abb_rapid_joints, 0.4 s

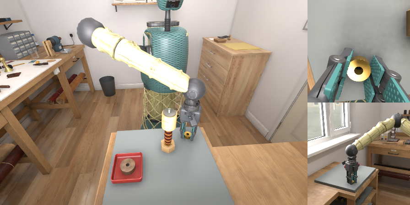R joints 120 26 55 101 -66 -66 -89, 740 -37 46, 2 1 -100, -48 -88 -2, 29. Torso joints 497. Camera 1195 -246 549, -82 9 -56, 13 99 -2
MoveAbsJ [120.4,25.6,55.4,101.1,-65.6,-66.1,-89.3], vmax, fine, tool0;
g_MoveTo 29.3;
Set_torso [497.0];

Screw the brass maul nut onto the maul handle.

MoveAbsJ [122.5,27.0,59.3,100.1,-63.4,-71.5,-102.0], vmax, fine, tool0;
g_MoveTo 0.0;
Set_torso [498.1];
